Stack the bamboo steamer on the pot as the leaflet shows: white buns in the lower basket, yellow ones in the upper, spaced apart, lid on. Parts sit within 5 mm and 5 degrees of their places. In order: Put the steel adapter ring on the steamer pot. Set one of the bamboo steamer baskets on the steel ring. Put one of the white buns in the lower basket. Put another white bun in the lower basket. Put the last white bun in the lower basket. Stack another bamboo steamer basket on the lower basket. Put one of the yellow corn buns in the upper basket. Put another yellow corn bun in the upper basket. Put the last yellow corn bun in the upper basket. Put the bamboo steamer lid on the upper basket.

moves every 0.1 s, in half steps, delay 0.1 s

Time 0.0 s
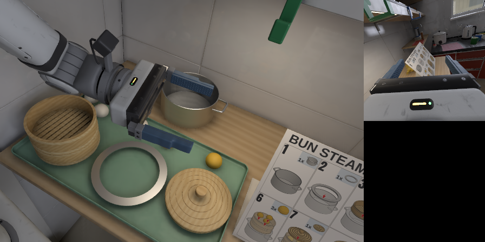C546 R518569317595507470469513406110e429492286

hold
R500502500
R500510500e500510500
R500522500e498524499
R500534500e499536497
R500544500e502542501
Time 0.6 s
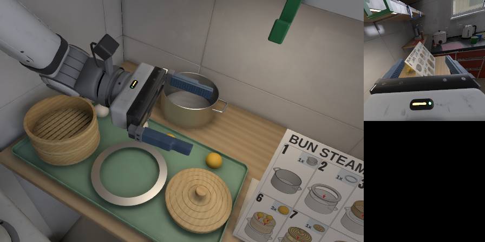C546 R518573317595507470469513406110e429496286

R500552500e504546508
R500556500e506546509
R500550500e502546504
R500548500e502546501
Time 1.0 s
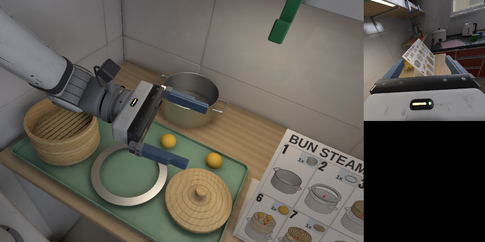C546 R518584317595507470469513406110e430506288

R500544500e500546500
R500542500e498544499
R500542500e498544499
R500542500e499544497
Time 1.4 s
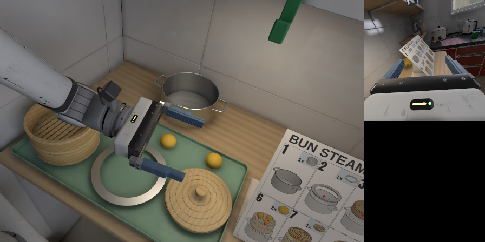C546 R518593317595507470469513406110e430515288

R500544500e500544500
R500544500e500544500
R498546499e502544501
R500542500e498544499
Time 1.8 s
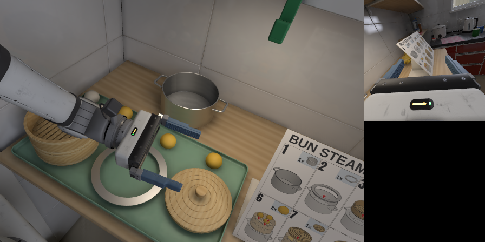C546 R518602317595507470469513406110e430524288

R500542500e500544500
R500542500e498544499
R500544500e498544499
R500542500e499544497
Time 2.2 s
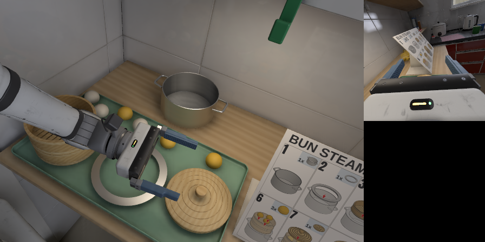C546 R518610317595507470469513406110e430533288

R500542500e498544499
R500540500e498544496
R500534500e494544491
R500524500e492534490
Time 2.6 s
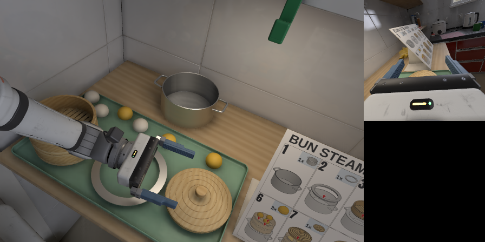C546 R518618317595507470469513406110e429542287

hold
hold
hold
hold
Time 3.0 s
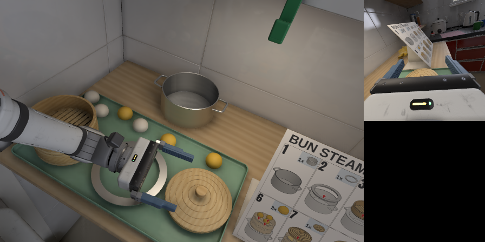C546 R518620317595507470469513406110e429544286

hold
R496502499507508505460
R490502500515518510460
R482502505525530517460
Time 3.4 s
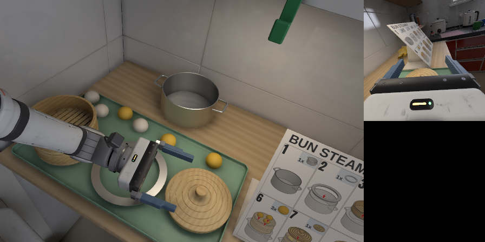C546 R518620316594510467465515407105e428544286

R477504506533538523460
R474506506539542524460
R475508505542544524460
R475508505543544522466
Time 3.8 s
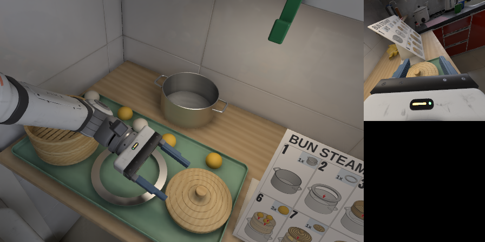C546 R513621318579533449440527425069e428544286

R475510505544542520500
R473508504548540518500
R473510504549540517500
R475510505550540515500
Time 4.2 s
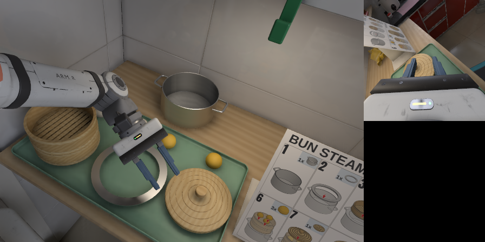C546 R508623319556561444418537457039e427543284

R475512505551538513500
R475510505553536512500
R475510505552536509500
R477510506552538509500
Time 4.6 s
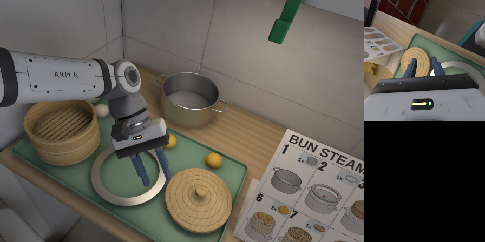C546 R502625320535585460407537498039e423543278

R475512505553538507500
R475512505553536504500
R475512505554534503500
R475512505555536501500
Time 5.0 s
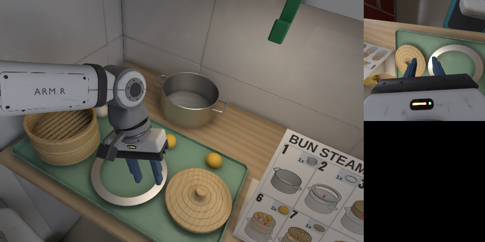C546 R498628321525595483409529531039e415544271

R476512503553536500500
R478512504552534499500
R479512505550532498500
R482510505543528498500
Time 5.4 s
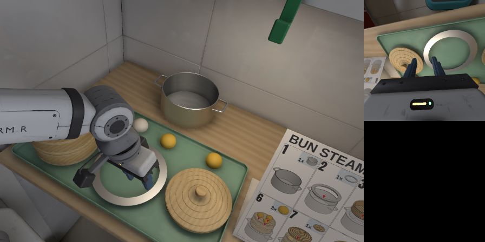C546 R493630322525595517422509562039e403546265

R486508503530520499500
R494506501516510499500
hold
R500500500
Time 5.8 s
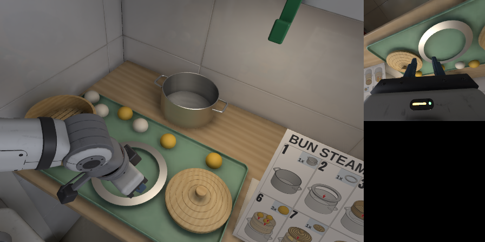C546 R491632322528592528429500570039e397548264

hold
hold
R511518502502500501500
R523538506
R535560509
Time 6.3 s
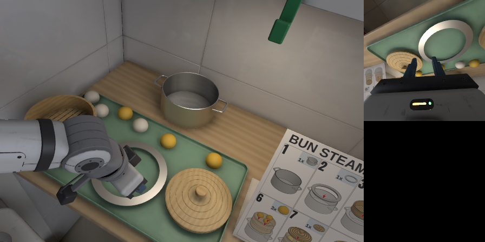C546 R492634322527592528429500570039e400547266

R539568514
R536576518
R530576520
R521566519
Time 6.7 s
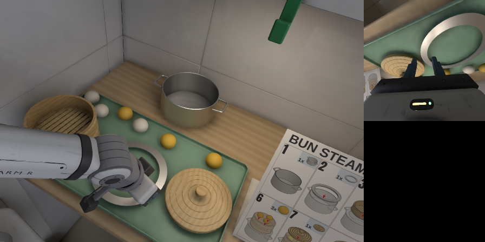C546 R499648325527592528429500570039e415544274

R514548515
R507526507
hold
R500500500
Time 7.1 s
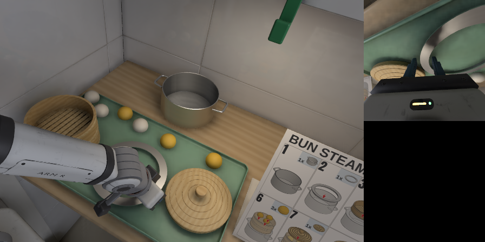C546 R502656328527592528429500570039e422543277

R500500500
hold
R500500500500500500471
hold
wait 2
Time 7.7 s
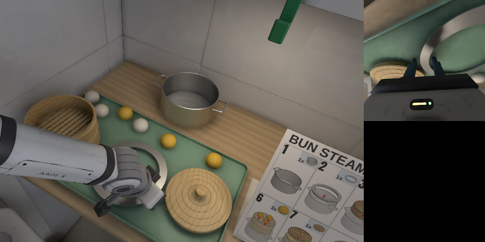C546 R502656328527592528429500570032e422543278

hold
hold
hold
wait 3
R500480500
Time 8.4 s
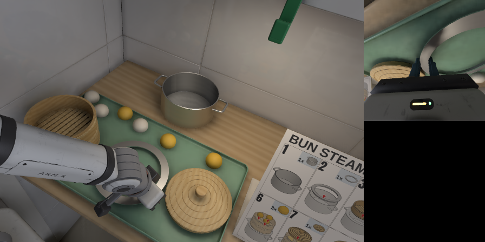C546 R502656328527592528429500570020e422543277

R501460503
R509432516500502500500
R519418532
R532416556500506500500
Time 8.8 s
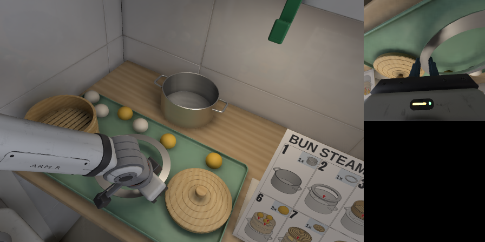C546 R504645331528592527429500571020e418543275

R542424577500510500500
R549436592502512501500
R551444595502514501500
R552450598503514499500
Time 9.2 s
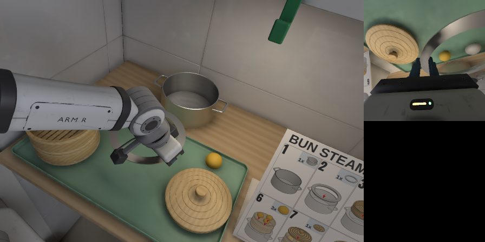C546 R514630350530592524436500577020e426543280

R554456602503516499500
R554464605503516499500
R554470605502516501500
R554474605500514500500
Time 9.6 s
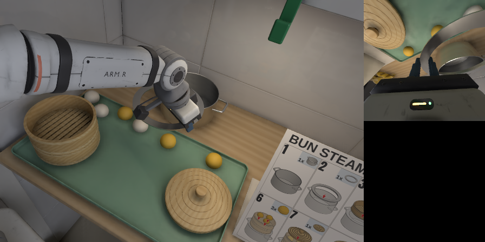C546 R523624369532592521444500583020e439546294

R556480606501514498500
R554488602503512499500
R549494592503510499500
R538500572
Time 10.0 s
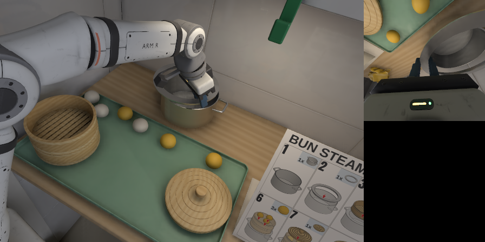C546 R535621391534592518453500588020e452553310

R527504550501504498500
R514502526
hold
hold
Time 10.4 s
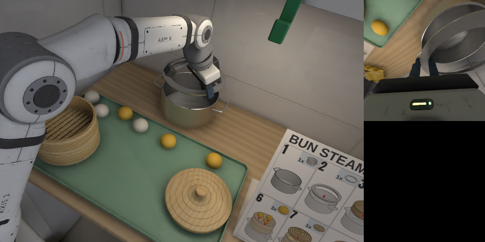C546 R538622396535592518454500589020e456557316

hold
hold
R499518497502500501500
R498538496
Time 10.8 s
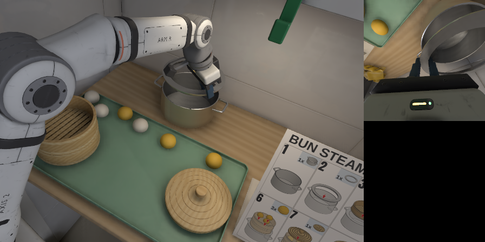C546 R537622396535592518454500589020e456557316

R498556496
R498556499
R498544499
R500530500
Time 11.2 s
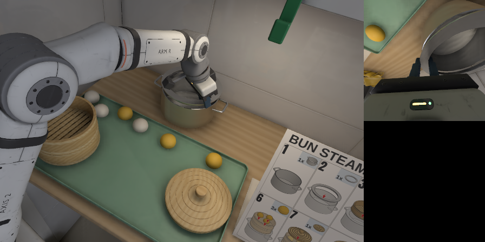C546 R537634395534592518454500589020e457557317

R498522499
R500520500
R500512500
hold
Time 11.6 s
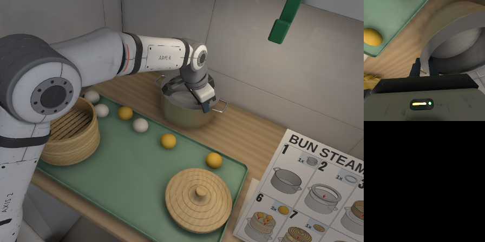C546 R537637395534592518454500589020e458558317

hold
R500504500500500500514
hold
hold
hold
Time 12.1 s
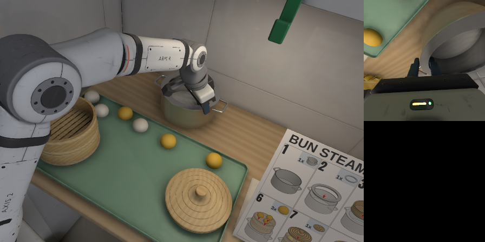C546 R537638395534592518454500589034e458558317

hold
hold
R500480500
R494464498
R474458492500496500500
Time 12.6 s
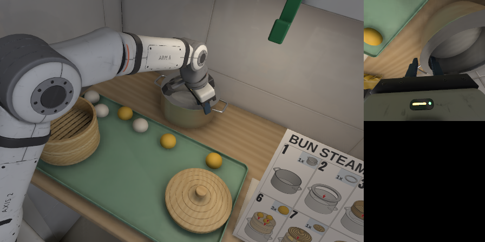C546 R537634395534592518454500589034e457557317

R449468482500492500496
R422474473500478500500
R400476466500462500500
R389480463500450500500
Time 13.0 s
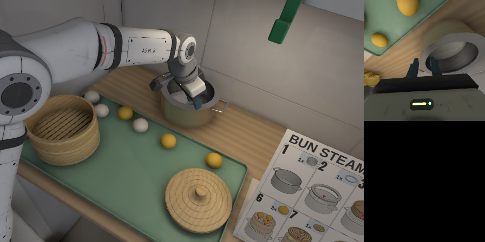C546 R520628389531592525438500578030e447551307

R386482461500442500500
R388488462500438500500
R388488462499434502500
R389490463499434502500
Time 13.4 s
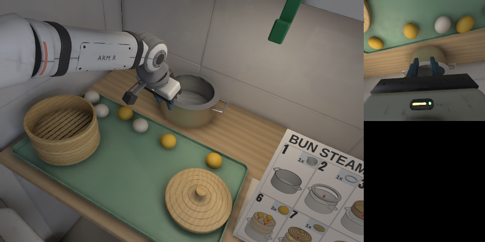C546 R500626383520592534413500550030e434545292

R391490464499434502500
R388490462499434502500
R388492462499436502500
R386494461499440502500
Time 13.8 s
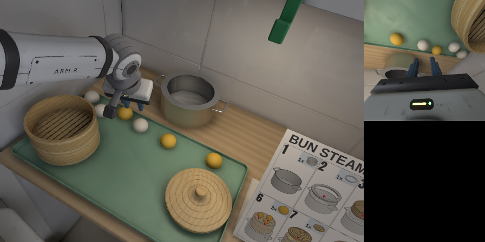C546 R475624374501592539400500502030e424543279

R389494463500446500500
R409496470500460500500
R435498478499474502500
R465500488499486502500
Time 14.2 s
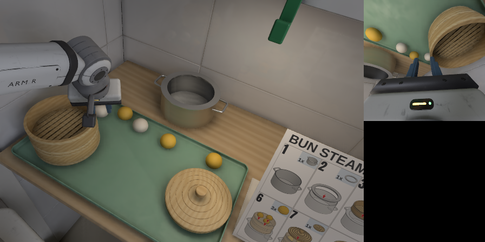C546 R459623368491592538403500477030e418544269

hold
hold
hold
hold
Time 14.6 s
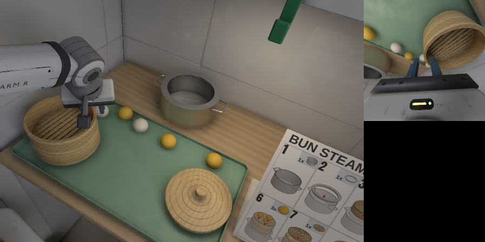C546 R458623368491592538403500476030e417544268

R497514508
R494532515
R493550522
R494556523
